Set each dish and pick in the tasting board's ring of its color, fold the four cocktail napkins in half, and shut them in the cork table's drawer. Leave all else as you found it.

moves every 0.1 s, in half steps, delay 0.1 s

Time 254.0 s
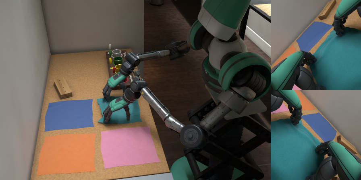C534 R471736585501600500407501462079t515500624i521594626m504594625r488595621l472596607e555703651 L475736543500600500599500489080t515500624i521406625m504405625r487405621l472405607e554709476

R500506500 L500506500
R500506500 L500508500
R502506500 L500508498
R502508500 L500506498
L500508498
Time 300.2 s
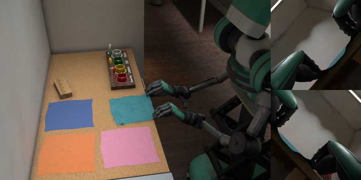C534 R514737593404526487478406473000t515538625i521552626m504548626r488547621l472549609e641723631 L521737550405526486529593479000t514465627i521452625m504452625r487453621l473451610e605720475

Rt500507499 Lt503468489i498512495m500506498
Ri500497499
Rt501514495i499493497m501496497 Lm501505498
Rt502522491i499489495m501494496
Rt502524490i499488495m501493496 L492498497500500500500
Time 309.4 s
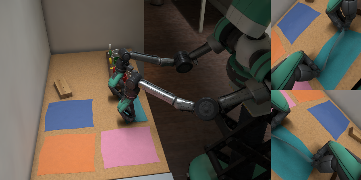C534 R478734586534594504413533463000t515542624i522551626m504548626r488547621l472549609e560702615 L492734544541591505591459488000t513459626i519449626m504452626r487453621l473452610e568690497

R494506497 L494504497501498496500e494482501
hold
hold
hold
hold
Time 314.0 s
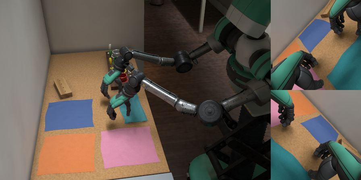C534 R470726576512599502408512463048t515515624i521579626m504578625r487579621l473581609e560701614 L480725534511599501599489490047t515484625i521422625m504421625r487421622l472420609e569688484

R522498416497500506500e497496495 L517496420
R521498418497500506500e493492495 L517500418499500504500
R521498418499500506500e491490489 L517500418499500506500
R524498416499500506500e490488483 L515498417499500506500
R524498416499500506500e494492473 L515498419499500506500
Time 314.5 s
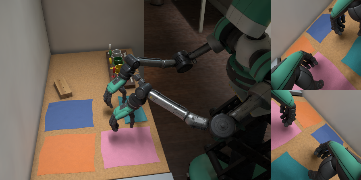C534 R475726555507600501407507463049t515515624i521579626m504579625r487579621l473581609e559700612 L484725513506600500599494490048t515485625i521421625m504421625r487421622l472419609e578692468

R521498418497500506500e497496463 L516498417499500506500
R521498418497500506500e500498456 L517500418499500506500
R521500418499500506500 L517500420499500506500
R523508420499500506500 L517508422499500506500e541494453
R524518427 L518520428
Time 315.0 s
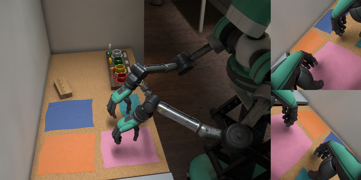C534 R480725534502600500407502463049t515515624i521579626m504579625r487579621l473581609e558699603 L488725492501600500599499490048t515485625i521421625m504421625r487421622l472419609e588693455

R522528442 L514528443
R518532460 L512532459
R511528477 L508524475
R508518489 L506516487500500500500
R505506495 L503506496
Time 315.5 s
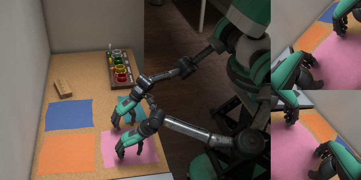C534 R485732521501600500407501463049t515515624i521579626m504579625r487579621l473581609e560700595 L491731479500600500599500490048t515485625i521421625m504421625r487421622l472419609e595693449

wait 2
L500500500
hold
R500502500 L500500500
R500504500 L500502500
R500508500 L500506500
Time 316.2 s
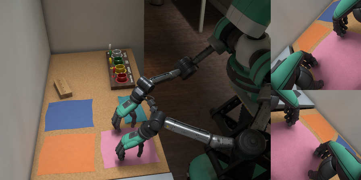C534 R485733521501600500407501463049t515515624i521579626m504579625r487579621l473581609e561700595 L491732478499600500599501490048t515485625i521421625m504421625r487421622l472419609e596693448

R500510500 L500512500
R500512500 L500514500
R500512500 L500514500
R500510500 L500510500
R500506500 L500506500
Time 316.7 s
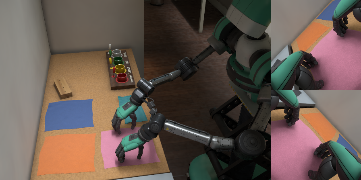C534 R485736520501600500407501463049t515515624i521579626m504579625r487579621l473581609e561701594 L491736478500600500599500490048t515485625i521421625m504421625r487421622l472419609e596694449

hold
hold
R500500502 L502500502
hold
hold
R500500500
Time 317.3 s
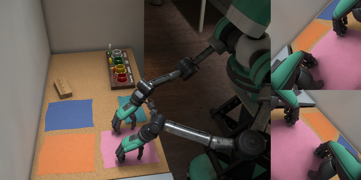C534 R485736521501600500407501463049t515515624i521579626m504579625r487579621l473581609e562701594 L491736479499600500599501490048t515485625i521421625m504421625r487421622l472419609e596694449

R500502500 L500502498
R500506500 L500504498
R502508500 L500508500
R502508500 L500508502
R502508500 L500508502
Rm501500500 L500508500
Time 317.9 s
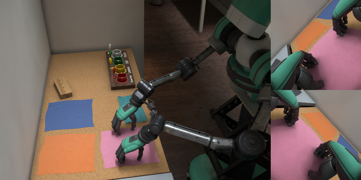C534 R485737521500600500407500463049t515515624i521579626m503579625r487579621l473581609e562702595 L491738478499600500599501490048t515485625i521421625m504421625r487421622l472419609e596695449

R500510500i500499500
L500510500
Rt501499500
Lt501501500
R500508500i500499499 Lm500500501
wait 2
Rt501505500i500495500m500495500r500495500l500496500 Lt501495500i500505500m500505500r500505500l500505500
Rt500505500 L500508500
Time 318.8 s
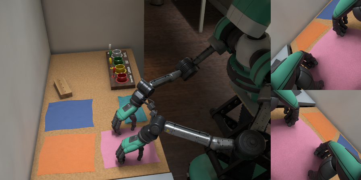C534 R485737521500600500407500463048t515515624i521578625m504579625r487579621l473581609e562701594 L491738479499600500599501490049t515485624i521422625m504422625r487421622l472419609e596695449

R500508498i500496501r500495500l500496500 Lr500505500l500505500
Rt500505500i500496501m499500500r500495500l500496500 Lt500495500i500504500m501500500r500506500l500505500
Ri500496500m500501500r500495500l500496500 L502510500t500495500i500504500m500499500r500506500l500505500
R500510500i500494500r500495500l500496500 Lt500494500i500504500r500506500l500505500
Rt501505500r500495500l500496500 Li500504500r500506500l500505500
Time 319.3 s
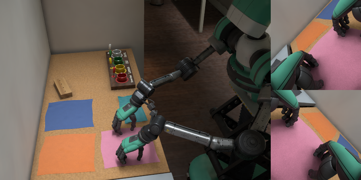C534 R485737520500600500407500463043t514517624i521573626m504578625r487570621l472574609e562701594 L491738479499600500599501490043t514484625i521429625m504422625r487430622l472428609e596695449

R500510500i500494500r500495500l500495500 Lt501494500i500504500r500506500l500505500
Rt501506500i500499499r500495500l500495500 Lt501493499i500504500r500506500l500505500
Rt501506500r500495500l500495500 Lt501497499i500505500r500506500l500505500
Rt501506500r500495500l500495500 L498508500i500505500r500506500l500505500
Rt501506500r500495500l500495500 Li500505500r500506500l501505500
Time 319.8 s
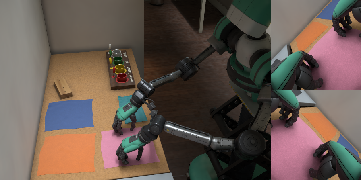C534 R485737520500600500407500463039t514520625i521571625m504579625r487563622l472567609e562701594 L491738479499600500599501490037t515480624i521433626m504422625r487439622l472435609e596695449

R498508502t501505499i500499500m500499500r500507500l500506500 L500510500i500506500r500506500l501505500
Rt502513497i500495499m500497499l500507500 Li500507500r500506500l500505500
Rt502521495i500491498m500494499 Lt500497500i500504499m500501500r500495500l500496500
Rt502521494i500491498m500494499 Lt501489498i500508497m500504499r500490500l500493500
R500508500t501514496i500493499m500493499r501500500l500499500 Lt501481496i500511496m500506499r500490500
